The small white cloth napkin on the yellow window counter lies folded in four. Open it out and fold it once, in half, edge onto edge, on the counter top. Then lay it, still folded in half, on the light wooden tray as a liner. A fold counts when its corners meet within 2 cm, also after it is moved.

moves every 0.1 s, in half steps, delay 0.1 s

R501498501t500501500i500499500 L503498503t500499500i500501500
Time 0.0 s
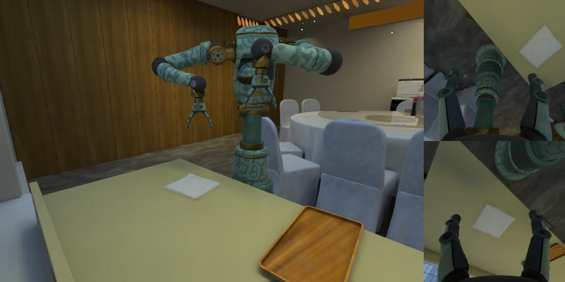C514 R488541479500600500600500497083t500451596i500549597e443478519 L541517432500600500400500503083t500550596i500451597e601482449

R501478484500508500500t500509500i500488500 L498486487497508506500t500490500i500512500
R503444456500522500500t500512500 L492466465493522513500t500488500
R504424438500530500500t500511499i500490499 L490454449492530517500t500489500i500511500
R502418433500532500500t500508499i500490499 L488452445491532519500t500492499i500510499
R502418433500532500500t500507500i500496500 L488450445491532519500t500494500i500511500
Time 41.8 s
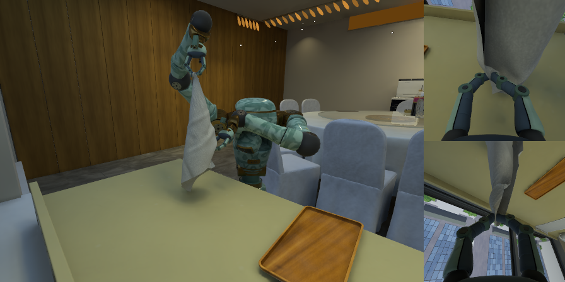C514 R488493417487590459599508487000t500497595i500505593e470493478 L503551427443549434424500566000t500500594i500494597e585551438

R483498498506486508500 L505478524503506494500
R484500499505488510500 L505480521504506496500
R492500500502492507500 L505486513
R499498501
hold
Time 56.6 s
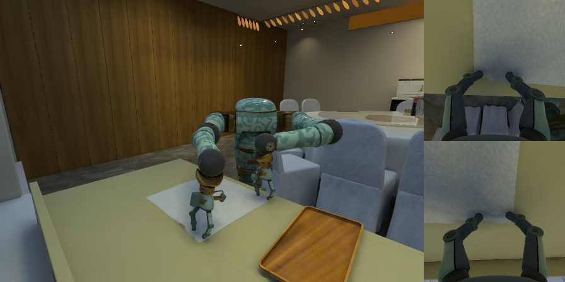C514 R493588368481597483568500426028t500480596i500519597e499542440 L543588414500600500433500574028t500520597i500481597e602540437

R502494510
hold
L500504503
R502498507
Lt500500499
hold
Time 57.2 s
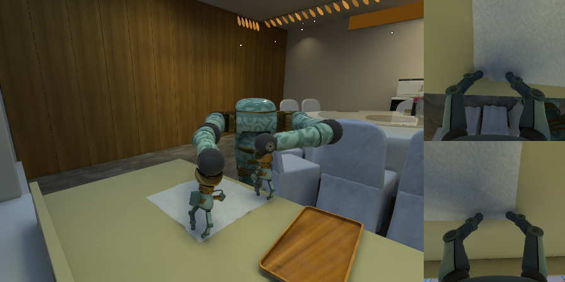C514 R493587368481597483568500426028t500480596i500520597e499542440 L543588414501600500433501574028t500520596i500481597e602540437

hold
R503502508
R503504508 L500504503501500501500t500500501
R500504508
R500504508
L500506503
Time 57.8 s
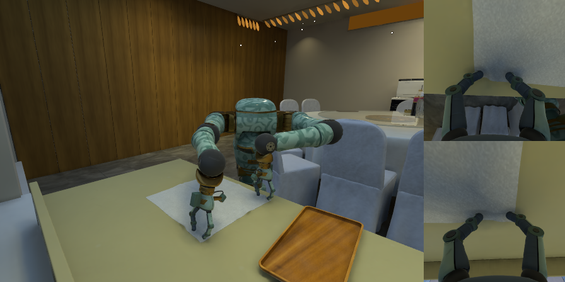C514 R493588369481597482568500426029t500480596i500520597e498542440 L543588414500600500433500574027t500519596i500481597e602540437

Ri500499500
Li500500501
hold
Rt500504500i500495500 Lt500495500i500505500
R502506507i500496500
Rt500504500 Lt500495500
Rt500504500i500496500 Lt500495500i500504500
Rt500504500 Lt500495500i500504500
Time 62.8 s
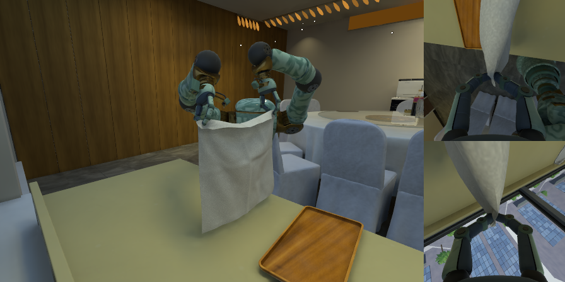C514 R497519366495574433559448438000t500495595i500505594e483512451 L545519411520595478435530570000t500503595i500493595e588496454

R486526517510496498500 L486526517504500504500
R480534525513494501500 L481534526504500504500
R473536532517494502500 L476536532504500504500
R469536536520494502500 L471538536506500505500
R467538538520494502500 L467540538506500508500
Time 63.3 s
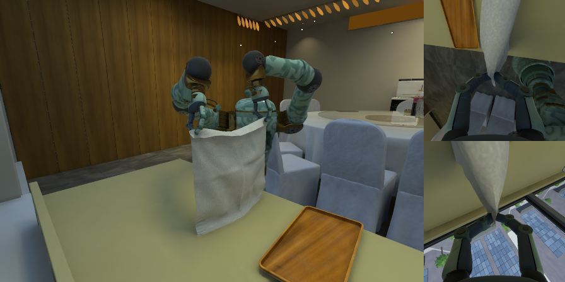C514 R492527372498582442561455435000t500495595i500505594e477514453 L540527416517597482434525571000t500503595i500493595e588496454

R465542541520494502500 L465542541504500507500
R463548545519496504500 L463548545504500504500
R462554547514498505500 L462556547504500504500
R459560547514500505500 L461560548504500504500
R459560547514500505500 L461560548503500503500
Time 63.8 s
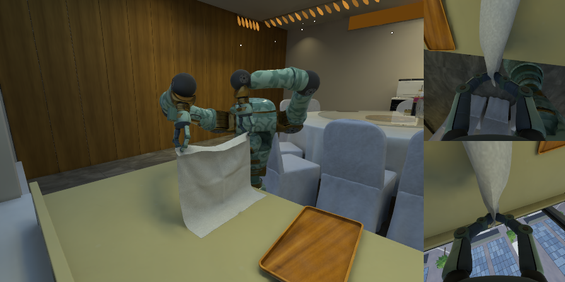C514 R480543384497591458565470430000t500495595i500505594e463521461 L528542429512598487433518572000t500503595i500493595e584500451

R459560547513498507500e463524531 L459560547503500503500
R461560548513498507500e466520534 L459560547503500503500
R459560547513498504500 L461562548504500504500
R462554544513498504500 L463556545
R477532528 L477534528
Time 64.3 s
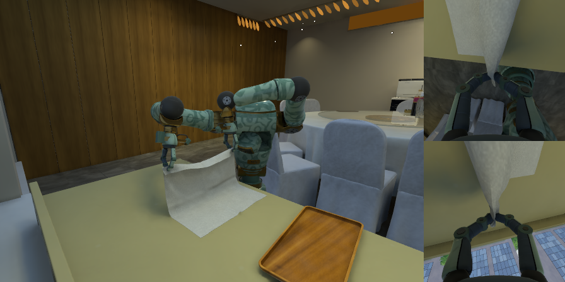C514 R469558395494594468567480429000t500495595i500505594e455526468 L518558440510599490432514572000t500503595i500493595e577504450

R495510511 L493510510
R503500503 L503500503
hold
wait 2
R503496500
R501496499
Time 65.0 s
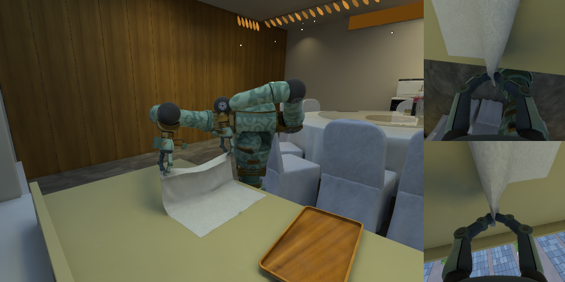C514 R467561398493595470568482428000t500495595i500505594e453528471 L516561442510599490432514572000t500503595i500493595e574505450

R503496500
hold
hold
hold
R521510484494500495500 L519510485494500495500
R540524466487500488500 L536524471487498488500
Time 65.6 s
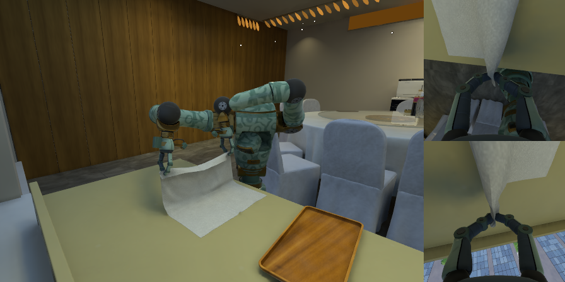C514 R468561397493595470568482428000t500495595i500505594e453528471 L516561442510599490432514572000t500503595i500493595e574505450

R547528459485498486500 L543528463482498484500
R545528460484498485500 L541528465482498484500
R547528462484498485500 L543528466482498484500
R547528462484498485500 L541530468482498484500
R541532465484498485500 L537532469482498484500
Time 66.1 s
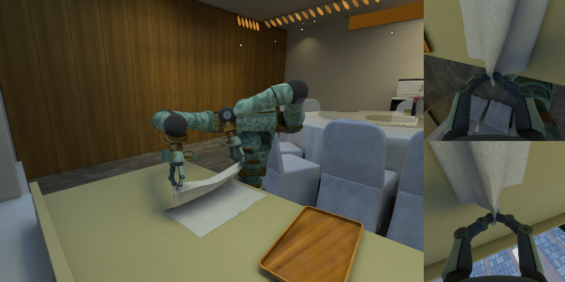C514 R480569385506590456565463433000t500495595i500505594e457533463 L527569432525594475435535567000t500503595i500493595e575506449

R536536471484498485500 L533536471484498485500
R530540474485498486500 L530540474484498485500
R529540475485498486500e515518481 L529542475484500485500
R525536479488500489500e514518485 L525538479485500489500e491526489
R519530485493500493500 L519532485490500493500e499532483
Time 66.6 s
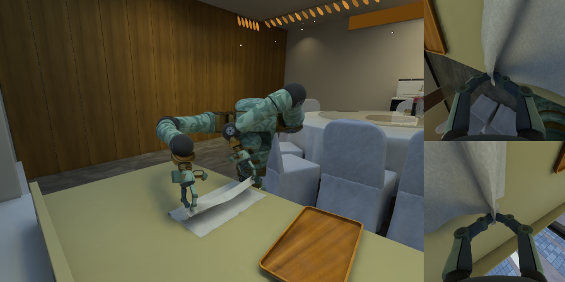C514 R489579376519581445560446441000t500495595i500505594e460539460 L535579423538584462441554560000t500503594i500493595e573511447

R514524491496500496500 L514524491e501530484
R508518497 L510518495
R504510501 L506510500
hold
hold
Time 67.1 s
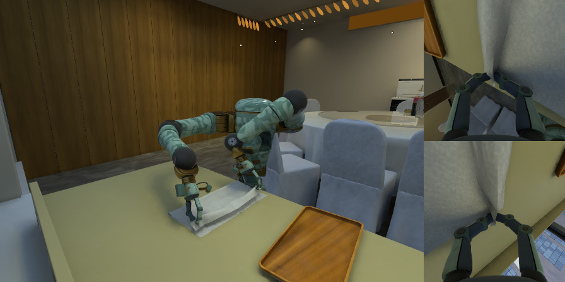C514 R491585374521579443558443442000t500495595i500505594e461542458 L538585421540582459442557558000t500503594i500493595e573514445

hold
R503496503t500513492i500481487 L501496501t500470471i500538454
Rt500503498i500493496 Lt500484488i500528478
R503494503t500491501i500508501 L501496501t500506500i500505497
R501492501t500486502i500515503 L501494501t500516502i500488501
R501492501t500485502i500517503 L503492503t500518502i500484502
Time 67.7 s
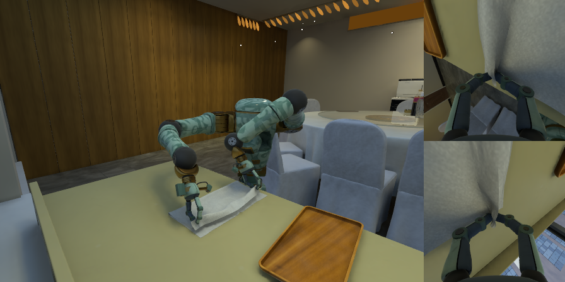C514 R491584374521579443558443442011t500488596i500509595e462541458 L538584421540582459442557558003t500509595i500494594e573514445

R503490503t500492501i500511502 L503490503
R502488504t500498500i500504500 L501488501t500505500i500493501
R502486504 L501486501t500499500
R503484503 L503486503t500498500i500501500
R503482503 L503484503
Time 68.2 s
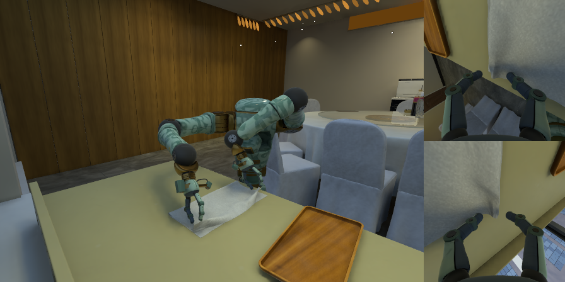C514 R491582374521579443558443442028t500480596i500519597e461541459 L538582421540582459442557558030t500520596i500480597e574513446

R501482501 L501482501
R501482501 L501482501
R503486503
hold
L502498504
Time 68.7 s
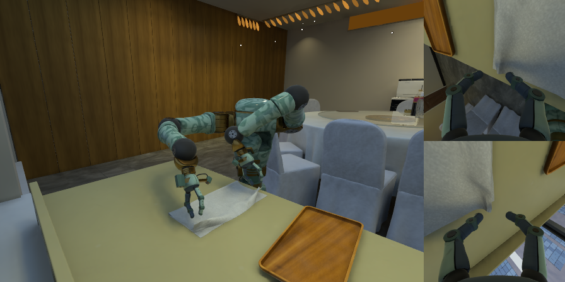C514 R491578374521579443558443442028t500480596i500519597e461539459 L538578421540582459442557558028t500520596i500481597e575511446

hold
hold
L501498501
R506500508509498505500 L497500494509498505500
R516500518526496513500 L488500486520498516500
R525500523539494520500 L484502479531498526500
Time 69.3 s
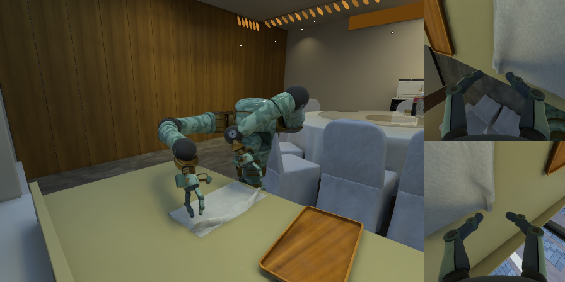C514 R491579375520581445559445441028t500480596i500519597e462539458 L537578421539584462440555559028t500520596i500481597e575511446

R528500523540494521500 L482502478535498527500
R526504525540494521500 L481504477535498527500
R526508527540494519500 L479508475533498526500
R529512527540496516500 L479514475530498523500
R528518526539498511500 L479518475528500520500
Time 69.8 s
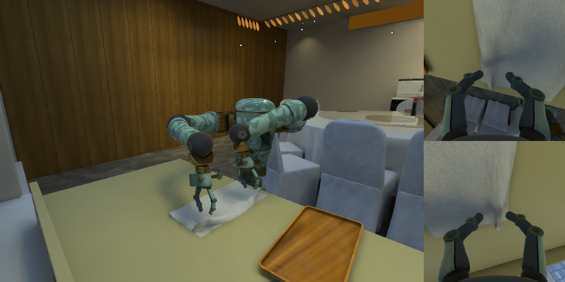C514 R498581382504598483570485430028t500480596i500519597e476535448 L531581414515599494430515569028t500520596i500481597e581523440

R523520522529498508500 L482520481522500515500
R513520515513500504500 L490520490
R506518508504500501500e514506494 L497518497
R504516504 L503516500499500501500
R506510503 L503512500
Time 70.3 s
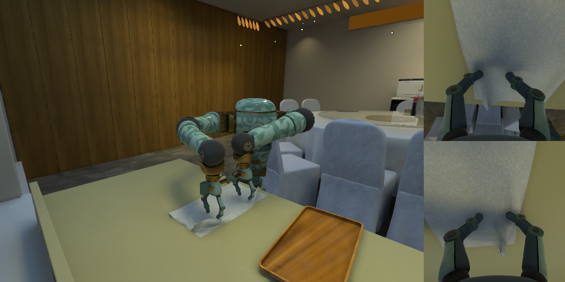C514 R502586385500600501571501429028t500480596i500519597e481537445 L527586410507600506429500570028t500520596i500481597e578530439

hold
hold
hold
R497498497493500504500 L507498510
R491498492490500507500 L515496517
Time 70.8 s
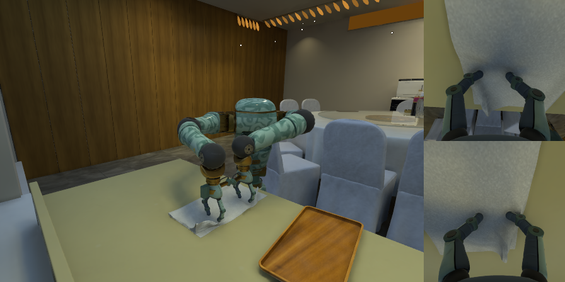C514 R502588385499600500571500430028t500480596i500519597e481537445 L527588410506600506429500570028t500520596i500481597e579531439

R484498485489500509500 L521496522499500501500i500500499
R481498482489500509500 L523498525497500503500
R478498479488500510500 L526498527497500503500
R477498478489500512500 L528498529496500504500
R477498478489500512500 L528498529496500504500i500500501
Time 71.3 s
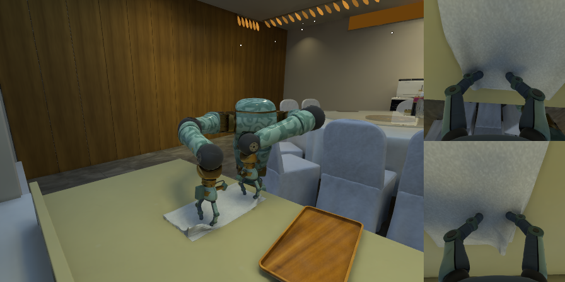C514 R497588380492599491571500429028t500480596i500519597e482537445 L533587416504600504429500570028t500520596i500481596e586528438

R477498478488500510500 L529498527496500504500e534486502
R477498481489500509500 L528498526e530486503
R480496484490500510500 L523498525497500503500
R488496492 L515498517
hold
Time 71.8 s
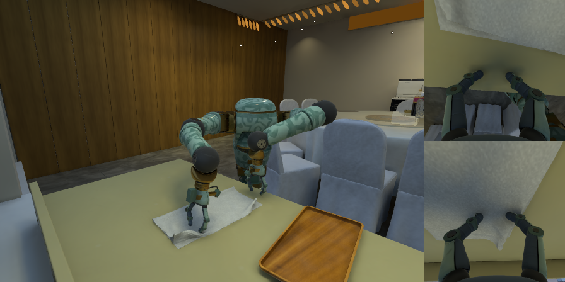C514 R490587374482597482571500430028t500480596i500519597e485538443 L539587422501600501429500570028t500520596i500481597e596524439

hold
R502498504
L500496500500502500500
L493482493499510501500
R502498504 L482470484499518501500
L472474466499516501500
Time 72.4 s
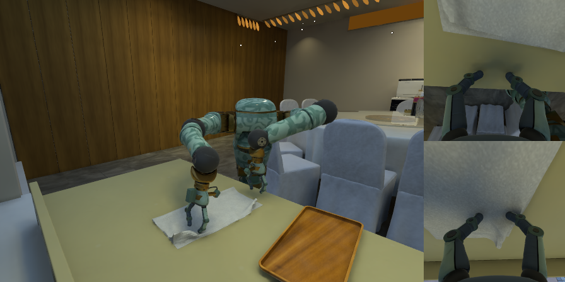C514 R490587373482597482571500429028t500480596i500519597e485538443 L538585421500600500433500574028t500520596i500481597e596523439

L465484453499510501500
L459492445
L456496442
L460502446
L467510456
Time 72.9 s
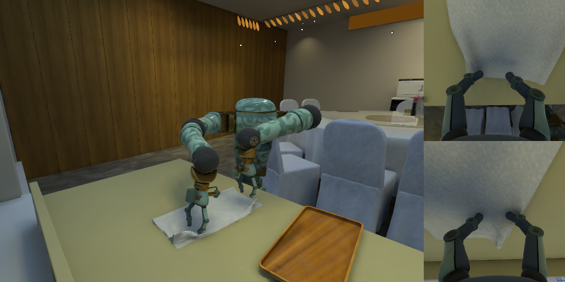C514 R490587373482597482571500429028t500480596i500519597e485538443 L527582407500600500438500578028t500520596i500481597e583527439

L479518472
L491524489
L499522499
L501516501
L503508503
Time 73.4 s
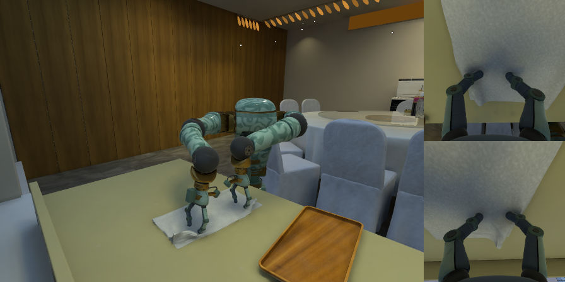C514 R490587373482597482571500429028t500480596i500519597e485538443 L523588401500600500437500578028t500520596i500481597e573534440

Li500499500
hold
hold
R499498504 L506502508
R496500504501500499500 L510502512501498499500
R495498506 L512502517501496499500
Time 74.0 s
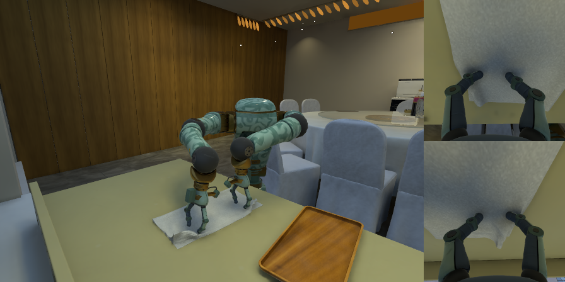C514 R490587373482597482571500429028t500480596i500519597e485538443 L523588402500600500437500578027t500519596i500481596e573534440

R496498507 L511502521500496500500
L512502522500496500500i500499501
R500498506 L512502522500496500500
R500498503 L512502522500496500500t500501500
L511502521500496500500
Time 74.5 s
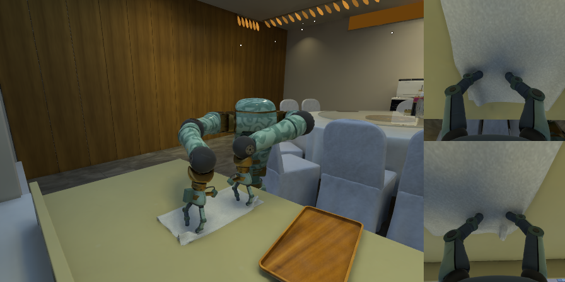C514 R489588374483597483571500429028t500481596i500519597e484538444 L525588406500600500435500576027t500519596i500481596e578532439

R501498501 L508502515
hold
hold
Lt500501501
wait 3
R502498507
hold
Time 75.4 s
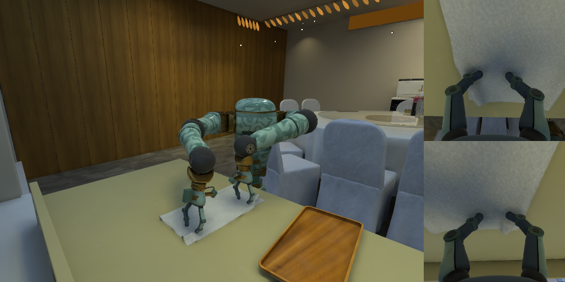C514 R488588374483597483571500429028t500481596i500519597e484539444 L526588408500600500434500575028t500519597i500481597e580531438

hold
hold
R503500503 L503502503501498499500t500502500
R503502503i500500501 Li500500501
R502504504 L502500504500498500500
R502506504i500500501
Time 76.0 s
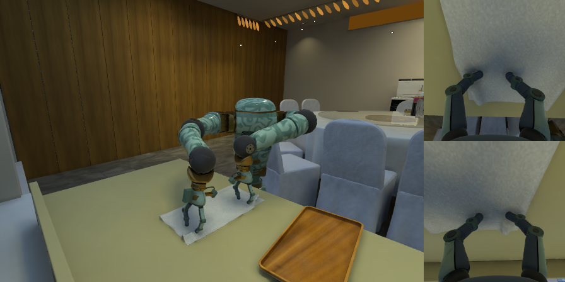C514 R488588374483597483571500429028t500480596i500519596e485539444 L526588408500600500433500574028t500520597i500481597e580531438

L506498505t500500499
L510498510t500499500
Ri500501501 L513500512
L517500514
L519500515
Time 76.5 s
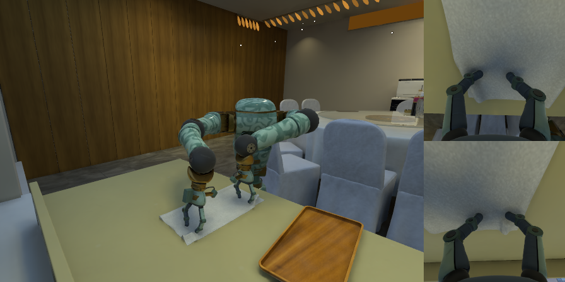C514 R489588374483597482571499429028t500480596i500519597e485539444 L527588410500600500433500574028t500520596i500481597e582530438

L519498515i500499500
L517498514e514490502
Ri500502501 L516500512
L516500512
L513500509i500499500
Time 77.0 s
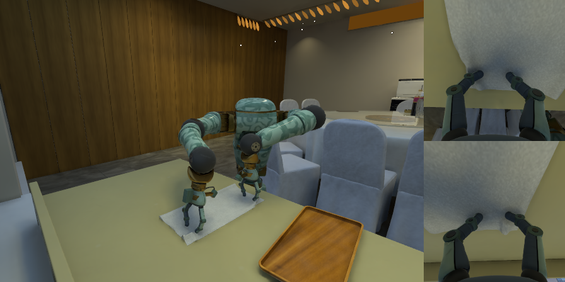C514 R489588374483597482571499429028t500480596i500518597e485539444 L532588413500600500433500574028t500520597i500481597e587527438

Rt500501500 L509500505
Li500498500
hold
Ri500503501
R500504506 L502498504
R499492507 L500488506i500498500
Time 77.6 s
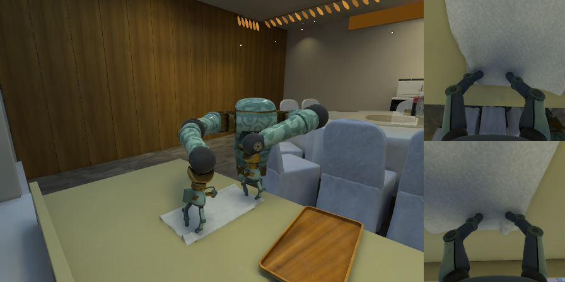C514 R488588374483597482571499429028t500480596i500519597e485539444 L533588414500600500433500574028t500520597i500481597e589527438

R493480510 L497480509
R479476519501506499500i500501500 L487480520500502500500i500499500
R464482532503512497500i500499499 L476484535500504500500i500501500
R456490538506510497500t500499500i500498499 L469492542499504501500
R452496540504508498500 L467498544499504501500
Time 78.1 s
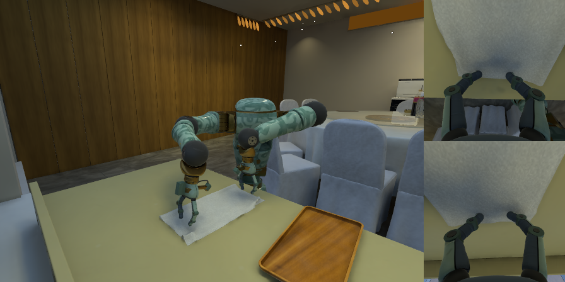C514 R483584378484598485567500426029t500481596i500520597e479536446 L529584419500600500434500575029t500520597i500480597e588524439

R450500538e457492528 L467502544
R455504537 L469504542
R474502525 L481502526
L496500510
hold
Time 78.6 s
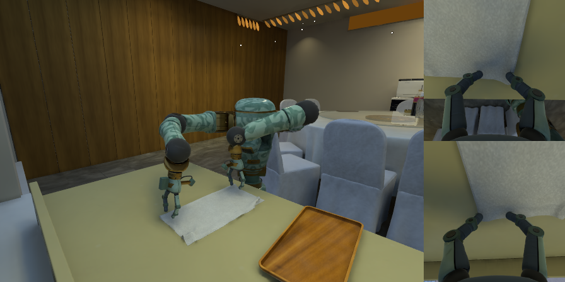C514 R472585386484598487565501424028t500480596i500519596e467535454 L522585428500600500435500576029t500520597i500480597e582524440

R503498503
hold
hold
R503508500499500499500 L500508503
R504518498 L499516501
R503516500 L500516500
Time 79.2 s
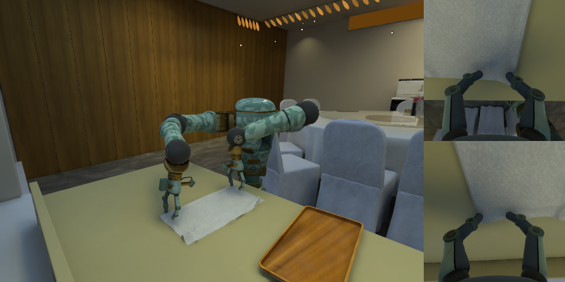C514 R472586385484598486565500424028t500480596i500519596e467535454 L522586428500600500435500576029t500520597i500480597e582524440

R503508503 L501510501
L503504503500500500500
hold
R501502501
Ri500500501
Ri500501501
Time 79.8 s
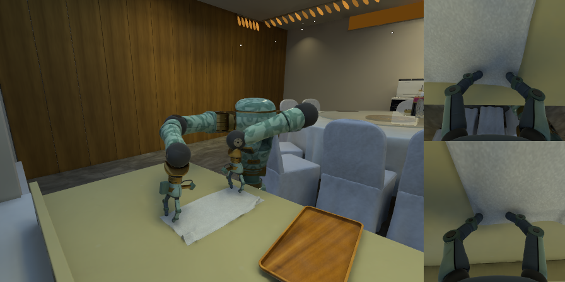C514 R472588385484598486565500424028t500480596i500519596e468536453 L522588428500600500435500576028t500520597i500480596e581525439

hold
Rt500505501i500496501 Lt500495500i500505501
R502504504 L503504503
Rt500505500i500496500 L503506503t500495500i500505500
R503506503t500506500i500495500 Lt500495500i500505500
Rt500506500i500495500 Lt500495500i500505500
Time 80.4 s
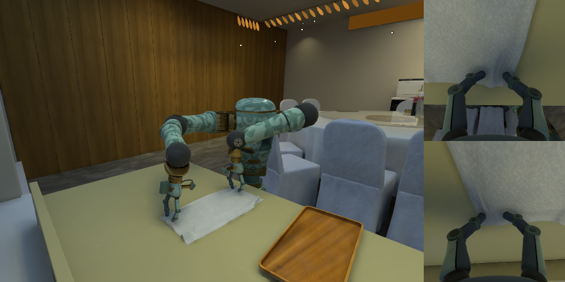C514 R472588385484598486565500424021t500484597i500516597e468536453 L522588428500600500435500576020t500515596i500484596e581526439

R503506503 Lt500495500
Rt500505500i500495500 Lt500496500i500504500
Rt500505500i500496500 L503506500t500496501i500504501
R503506503t500505500i500496500 Lt500496501
Rt500505500i500496500 Lt500496501i500503501
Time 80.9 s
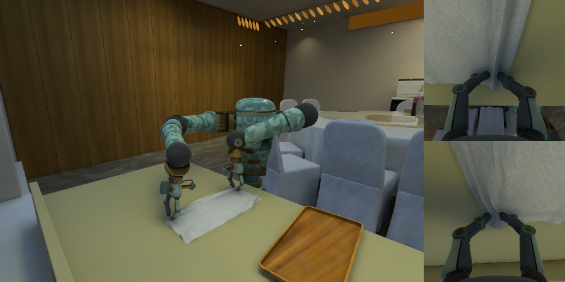C514 R473588385484598486565500424007t500491596i500509596e468536453 L522588427500600500435500576007t500508596i500490596e581526439

Rt500505500i500496500 L501506501t500501500i500504500
Rt500504500i500496500 Li500505500
Ri500496500 Li500506500
R502506504t500499500i500495500 Lt500483492i500521488
Ri500497500 Lt500471478i500535466
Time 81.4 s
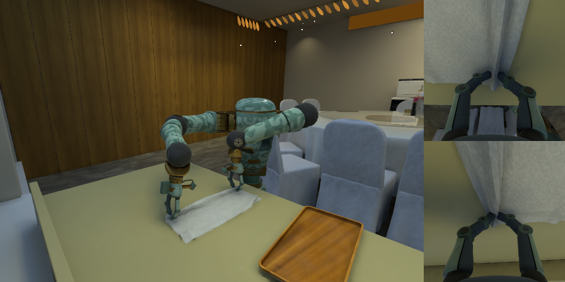C514 R473588385484598486565500424001t500495597i500507597e468536453 L522588427500600500435500576006t500509596i500492597e581526439

R502506504t500516491i500478487 Lt500466464i500536446
R502504504t500528477i500465465 Lt500469467i500536449
R502496504t500533464i500464445 L501494501
R502484504 L501480501t500470469i500536451
R502462504500502500500 L503462503
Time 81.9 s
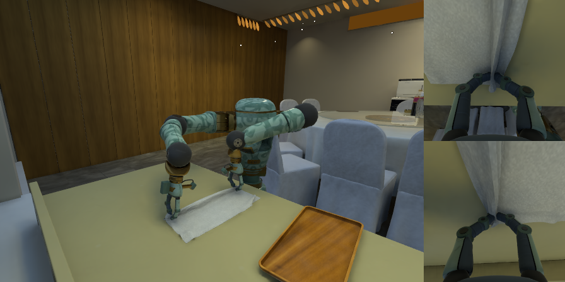C514 R473587385484598486565500424000t500496595i500507596e467536453 L521587427500600500435500576000t500504594i500494595e581525439

R502448504i500463447 L503452506500500500500
R503464503t500531467 L502466504
L501486501
hold
R502498504
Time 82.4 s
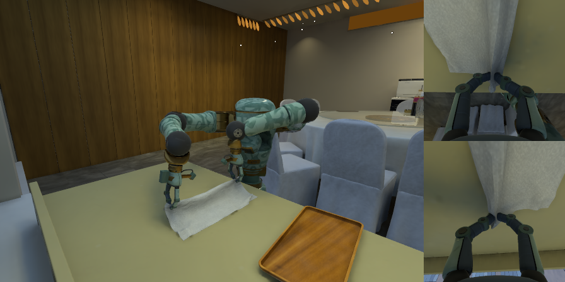C514 R473580385484598486565500424000t500496594i500507595e467533454 L521580427500600500435500576000t500504594i500494595e582522440

hold
hold
hold
L504500501
hold
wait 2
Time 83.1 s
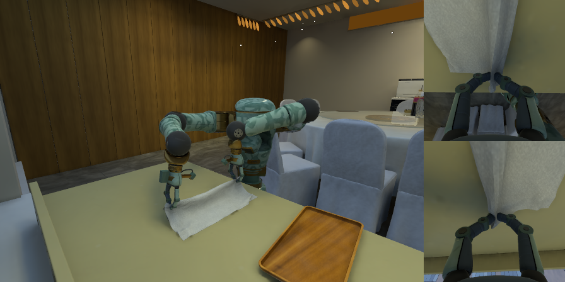C514 R473580386484598486565500424000t500496594i500507595e467533454 L522580427500600500435500576000t500504594i500494595e582522440

R520474491499500501500 L520472491
R539448479497500506500 L539448479
R549438474496498507500 L547438473e537470507
R547438473495498506500 L547438473
R547440473495500506500e563472474 L547438473
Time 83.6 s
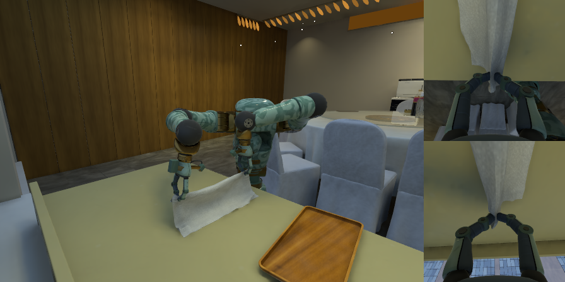C514 R480570381481597484565501424000t500496594i500507595e473530450 L529570422500600500435500576000t500504594i500494595e588517441

R550442476493500507500 L550440473
R552442474493500507500 L550444473
R547448476495500506500 L546448474
R529466486496500504500 L531466485
R511488500
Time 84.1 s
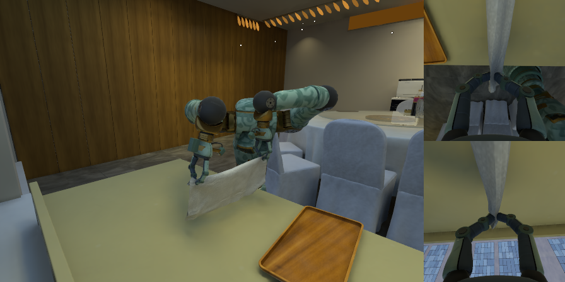C514 R493555373476595479565500424000t500496594i500507595e490523444 L541555414500600500435500576000t500504594i500494595e597511443

R502498504
hold
hold
hold
hold
